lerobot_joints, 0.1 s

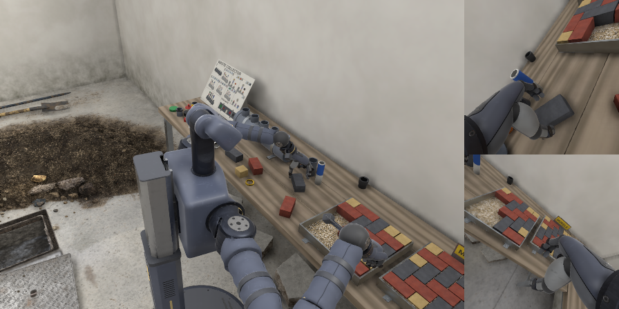R joints 81 98 -61 127 91 -70 20, 410 -380 1011, 0 0 -100, 98 20 0, 55, tips 15 12 125, 24 82 125, 6 81 126, -10 40 66, -22 39 60. L joints 70 56 -76 99 63 -56 27, 597 248 843, 0 0 -100, -94 34 0, 66, tips 15 -6 125, 23 -87 126, 6 -87 125, -10 -40 66, -21 -39 59. Torso joints 606. Base. Camera -215 -871 1875, 32 76 -56, 93 -37 2
{"right_j1.pos": 81.1, "right_j2.pos": 97.6, "right_j3.pos": -61.1, "right_j4.pos": 126.8, "right_j5.pos": 91.1, "right_j6.pos": -70.0, "right_j7.pos": 20.1, "right_grip.pos": 57, "right_thumb_x.pos": 15.0, "right_thumb_y.pos": 11.7, "right_thumb_z.pos": 124.6, "right_index_x.pos": 23.8, "right_index_y.pos": 81.6, "right_index_z.pos": 125.5, "right_middle_x.pos": 6.3, "right_middle_y.pos": 80.9, "right_middle_z.pos": 125.6, "right_ring_x.pos": -9.9, "right_ring_y.pos": 39.9, "right_ring_z.pos": 66.3, "right_little_x.pos": -21.7, "right_little_y.pos": 38.8, "right_little_z.pos": 59.7, "left_j1.pos": 70.3, "left_j2.pos": 56.2, "left_j3.pos": -75.6, "left_j4.pos": 99.2, "left_j5.pos": 63.2, "left_j6.pos": -55.6, "left_j7.pos": 27.0, "left_grip.pos": 69, "left_thumb_x.pos": 15.4, "left_thumb_y.pos": -6.5, "left_thumb_z.pos": 124.8, "left_index_x.pos": 23.5, "left_index_y.pos": -87.2, "left_index_z.pos": 125.6, "left_middle_x.pos": 6.1, "left_middle_y.pos": -87.4, "left_middle_z.pos": 125.4, "left_ring_x.pos": -9.9, "left_ring_y.pos": -39.8, "left_ring_z.pos": 66.4, "left_little_x.pos": -21.1, "left_little_y.pos": -38.9, "left_little_z.pos": 59.2, "t1.pos": 606.2, "forward.pos": 0.0, "left.pos": 0.0, "turn_left.pos": 0.0}

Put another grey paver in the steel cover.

{"right_j1.pos": 81.1, "right_j2.pos": 97.6, "right_j3.pos": -61.1, "right_j4.pos": 126.8, "right_j5.pos": 91.1, "right_j6.pos": -70.1, "right_j7.pos": 20.2, "right_grip.pos": 57, "right_thumb_x.pos": 14.9, "right_thumb_y.pos": 12.0, "right_thumb_z.pos": 124.5, "right_index_x.pos": 23.8, "right_index_y.pos": 82.2, "right_index_z.pos": 125.5, "right_middle_x.pos": 6.3, "right_middle_y.pos": 81.5, "right_middle_z.pos": 125.5, "right_ring_x.pos": -9.9, "right_ring_y.pos": 39.8, "right_ring_z.pos": 66.3, "right_little_x.pos": -21.4, "right_little_y.pos": 38.8, "right_little_z.pos": 59.7, "left_j1.pos": 69.2, "left_j2.pos": 55.9, "left_j3.pos": -75.9, "left_j4.pos": 98.8, "left_j5.pos": 62.2, "left_j6.pos": -54.6, "left_j7.pos": 27.2, "left_grip.pos": 69, "left_thumb_x.pos": 15.7, "left_thumb_y.pos": -6.9, "left_thumb_z.pos": 125.0, "left_index_x.pos": 23.5, "left_index_y.pos": -87.4, "left_index_z.pos": 125.6, "left_middle_x.pos": 6.0, "left_middle_y.pos": -87.3, "left_middle_z.pos": 125.7, "left_ring_x.pos": -10.0, "left_ring_y.pos": -40.3, "left_ring_z.pos": 66.0, "left_little_x.pos": -20.8, "left_little_y.pos": -38.9, "left_little_z.pos": 59.1, "t1.pos": 606.1, "forward.pos": 0.0, "left.pos": 0.0, "turn_left.pos": 0.0}
